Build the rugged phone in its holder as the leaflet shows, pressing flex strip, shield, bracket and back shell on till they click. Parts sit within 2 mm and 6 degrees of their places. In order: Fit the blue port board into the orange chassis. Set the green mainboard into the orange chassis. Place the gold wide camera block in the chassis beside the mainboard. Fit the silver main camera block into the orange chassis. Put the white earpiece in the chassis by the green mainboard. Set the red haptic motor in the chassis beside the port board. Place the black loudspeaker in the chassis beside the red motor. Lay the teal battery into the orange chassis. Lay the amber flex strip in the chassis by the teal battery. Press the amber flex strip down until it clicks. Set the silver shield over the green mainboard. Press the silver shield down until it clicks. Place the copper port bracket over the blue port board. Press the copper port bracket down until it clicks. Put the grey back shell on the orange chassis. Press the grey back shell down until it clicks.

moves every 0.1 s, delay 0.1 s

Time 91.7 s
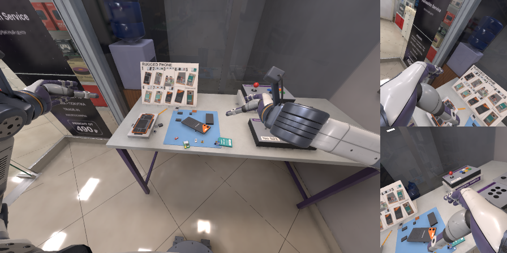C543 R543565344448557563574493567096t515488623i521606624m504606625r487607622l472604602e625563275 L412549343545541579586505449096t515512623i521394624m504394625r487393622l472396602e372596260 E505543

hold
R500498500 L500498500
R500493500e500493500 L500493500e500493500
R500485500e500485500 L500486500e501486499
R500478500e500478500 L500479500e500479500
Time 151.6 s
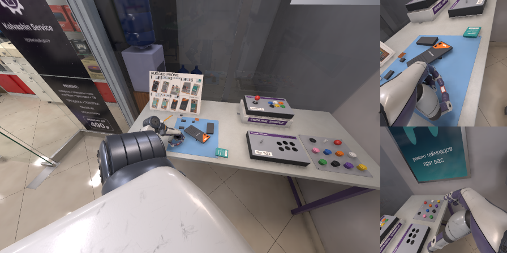C546 R617564265518557580598493482096t515488623i521606624m504606625r487607622l472604602e613562158 L479660367517594471414500449008t518470607i518438608m507456565r490459558l478459552e432627293 E557546

L471486509503538500500
L467493510503543499500
L467498510503543499500e476462546
L467499509504544498500e471449547
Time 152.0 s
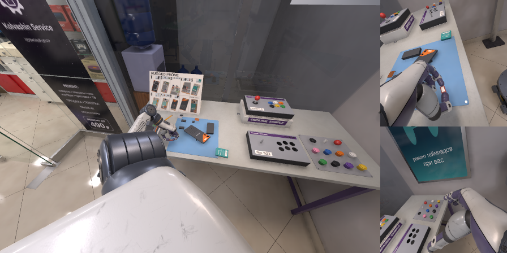C546 R617564265518557580598493482096t515488623i521606624m504606625r487607622l472604602e613562157 L466657370501596471400502505008t518469607i518438608m507455565r490458557l478459552e423615310 E557546

L467499508504543498500e477446545
L466499508503543497500e486446544
L466500509503543497500e493446542
L466500509502543496500e500450538
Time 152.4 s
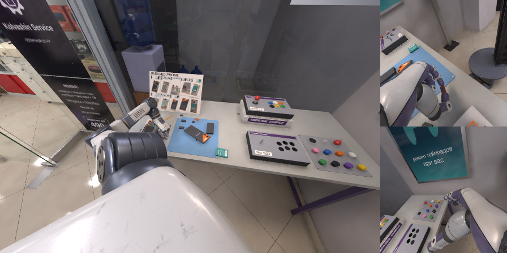C546 R617564265518557580598493482096t515488623i521606624m504606625r487607622l472604602e613562158 L451657374489597479421504562008t518469607i518438608m507455565r490458557l478459552e415592329 E557546

L466500508502543496500e505459532
L467500508501543496500e508465526
L466499508501544496500e508470522
L466500509500543496500e506478514
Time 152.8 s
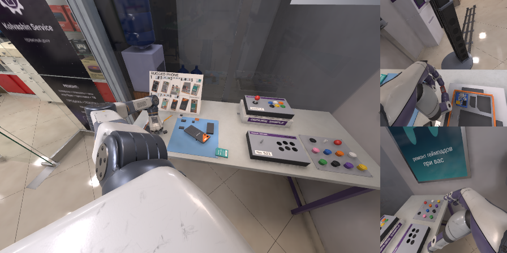C546 R617564265518557580598493482096t515488623i521606624m504606625r487607622l472604602e613562158 L437657378485598490473505596008t518469607i518438608m507455565r490458557l478459552e418577340 E557546

L469503508499539496500
L475508506499531497500
L484510504499520499500
L494507501500509500500
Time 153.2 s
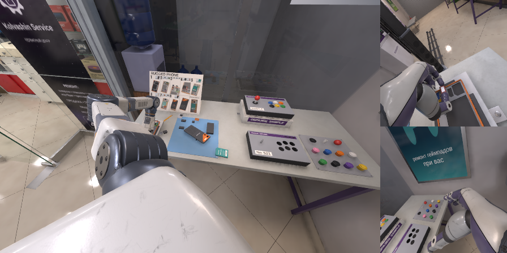C546 R617564265518557580598493482096t515488623i521606624m504606625r487607622l472604602e613562158 L426659381486599495517507598008t518469607i518438608m507455565r490458557l478459552e419573342 E557546

L499502501500503500500
hold
hold
hold
L500504500500498503500
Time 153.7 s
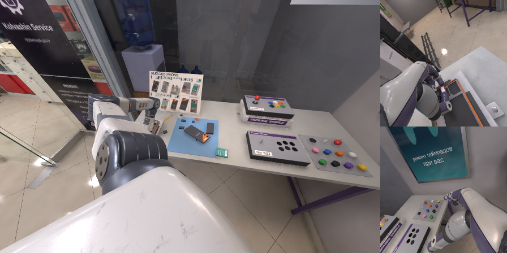C546 R617564265518557580598493482096t515488623i521606624m504606625r487607622l472604602e613562158 L426660381486599496520507598008t518469607i518438608m507455565r490458557l478459552e419573342 E557546

L500508500501497505500
L500507501501498504500
L500505500500499502500
hold
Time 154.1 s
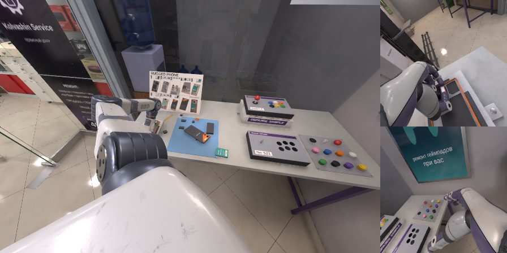C546 R617564265518557580598493482096t515488623i521606624m504606625r487607622l472604602e613562157 L426662381481598496517507598008t518469607i518438608m507455565r490458557l478459552e421576343 E557546

hold
L499500501
L498500502
hold
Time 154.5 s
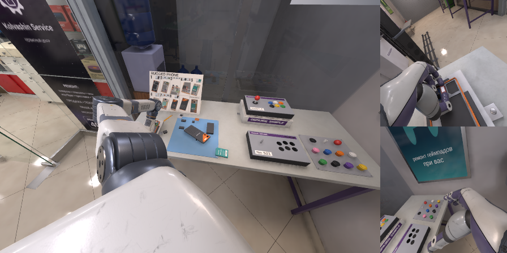C546 R617564265518557580598493482096t515488623i521606624m504606625r487607622l472604602e613562158 L426662381481598496516508598008t517469607i518438608m507455565r490458557l478459552e421576343 E557546

Lt500498499i501504498
Lt500499500i500501500
Lt500501500i500499500
Lt500503500i499497500
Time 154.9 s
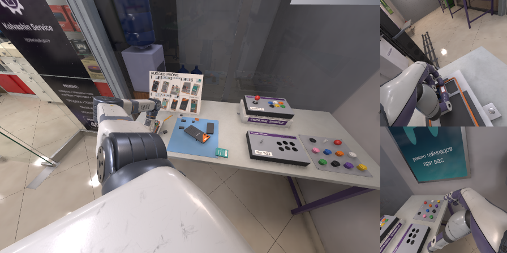C546 R617564265518557580598493482096t515488623i521606624m504606625r487607622l472604602e613562158 L425662382481598496516508598008t517469607i518438608m507455565r490458557l478459552e421576343 E557546

hold
Li500497500m500501504r500501502l500501502
Lm500501506l500500503
Lm500501507r500502506l500501504
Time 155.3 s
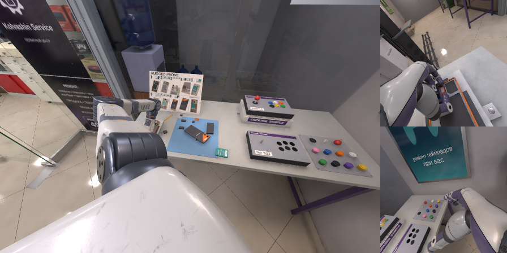C546 R617564265518557580598493482096t515488623i521606624m504606625r487607622l472604602e613562158 L425662382481598496516508598012t517472607i518434608m507456567r491458558l478459553e421576343 E557546

Lm500500505l500501502
Lm500500503r499500504l500500502
Lm500500502r500500502l500500502
Lr500500502
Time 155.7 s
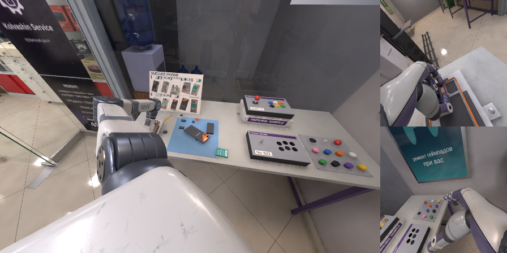C546 R617564265518557580598493482096t515488623i521606624m504606625r487607622l472604602e613562158 L425662382481598496516508598012t517472607i518434608m507456573r490460564l478460557e421576343 E557546

L500498500r500500502
L501495501500498500500l501500501
L505489503501489499500t500499500
L509485505502477499500t499505500i499495499
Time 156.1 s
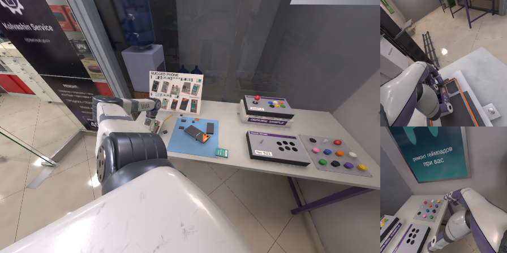C546 R617564265518557580598493482096t515488623i521606624m504606625r487607622l472604602e613562158 L426660382481598495510507599012t517472607i518434608m507456574r490460566l479460558e421575343 E557546

L513489507502464499500l500501501
L516496509503455499500e502512498
L518500510504452499500e498511494
L518501510504451499500e491509489
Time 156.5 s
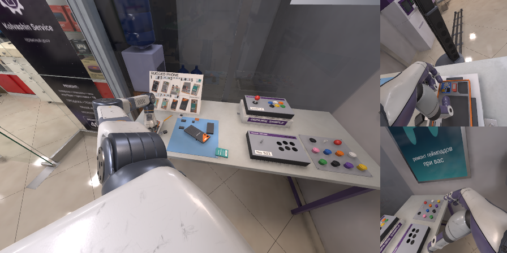C546 R617564265518557580598493482096t515488623i521606624m504606625r487607622l472604602e613562157 L433657385487599490453503588020t517477607i517429607m507456574r490460566l479461559e421579342 E557546

L518501509504451500500
L518501509504450501500
L518499509504451501500
L518500509504451502500e474509467
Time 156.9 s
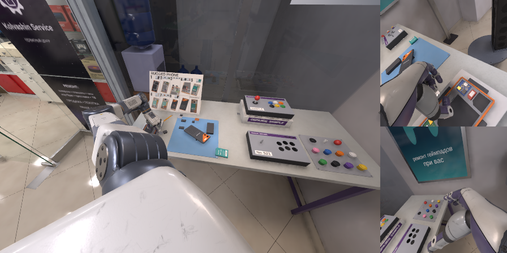C546 R617564265518557580598493482096t515488623i521606624m504606625r487607622l472604602e613562158 L441658389494599488407499537020t516477607i517429607m507456574r490460566l479461559e413583333 E557546

L518500510503451503500e475505464
L519500509503450503500e479513462
L519501509503451503500e486521462
L519504509503452503500e491520467
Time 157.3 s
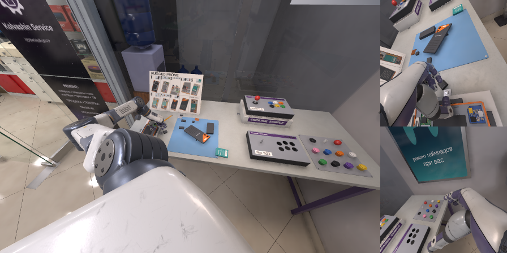C546 R617564265518557580598493482096t515488623i521606624m504606625r487607622l472604602e613562158 L448658393498599488406494467020t516477607i517429607m507456574r490460566l479461559e405588318 E557546

L517510508502461503500e495512480
L512515506502472502500e498506491
L507512503501485501500
L503506501
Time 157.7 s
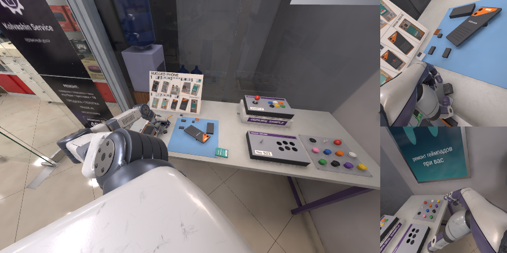C546 R617564265518557580598493482096t515488623i521606624m504606625r487607622l472604602e613562158 L453662396500599489428492431020t516477607i517429607m507456574r490460566l479461559e404591313 E557546

hold
hold
hold
L503507502
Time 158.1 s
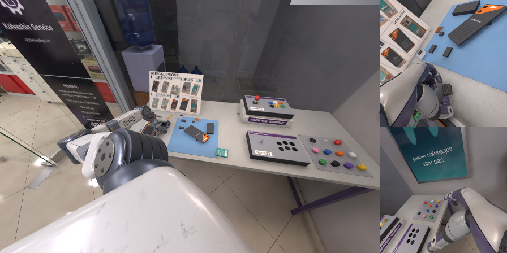C546 R617564265518557580598493482096t515488623i521606624m504606625r487607622l472604602e613562158 L454663396500599489428492431020t516477607i517429607m507456574r490460566l479461559e404592313 E557546

L505513504501500500500
L504515503
L502513501
L500508500
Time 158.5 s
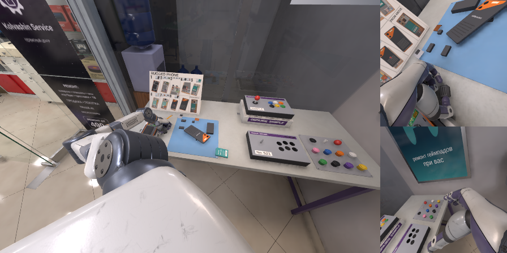C546 R617564265518557580598493482096t515488623i521606624m504606625r487607622l472604602e613562157 L455668397500599490428493431020t516477607i517429607m507456574r490460566l479461559e407594314 E557546

hold
hold
Lt501495499i501505500
hold
Lt501495500
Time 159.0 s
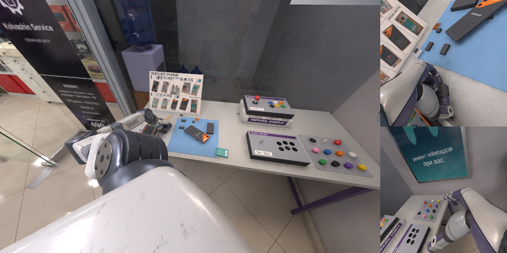C546 R617564265518557580598493482096t515488623i521606624m504606625r487607622l472604602e613562158 L455669397500599490428493430016t517475606i517431607m507456574r490460566l479461559e407595315 E557546

Li500505500
Lt500501500i500502500
Lt499499498i500503498m500500497r500500497l501500498
hold
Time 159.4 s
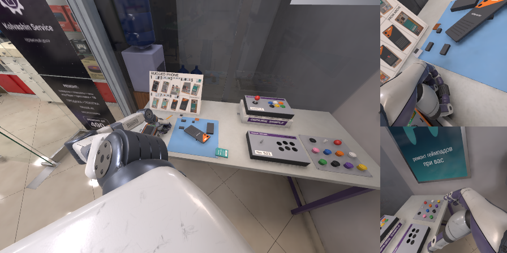C546 R617564265518557580598493482096t515488623i521606624m504606625r487607622l472604602e613562158 L455669397500599490428493430014t517474607i517434608m507456574r490460566l479461559e407595315 E557546

Lt500495499i501504499m500500497r500500497l501500497
Lt500496499m500500497r500500497l501500497
Lm500500497r500500497
Lm500500497r500500497l500500498
